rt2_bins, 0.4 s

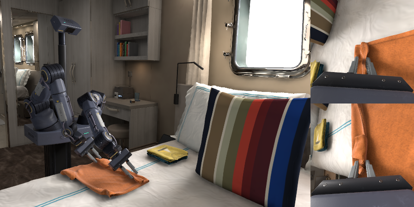R 447 -17 29, 39 52 -76, 10 -84 -53, 21. L 722 23 28, 59 40 -70, -6 -85 -53, 23. Base. Camera 1556 -658 548, -71 69 -15, 70 72 3

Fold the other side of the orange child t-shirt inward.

0 129 119 132 128 128 128 192 128 120 132 128 128 128 191 128 128 128
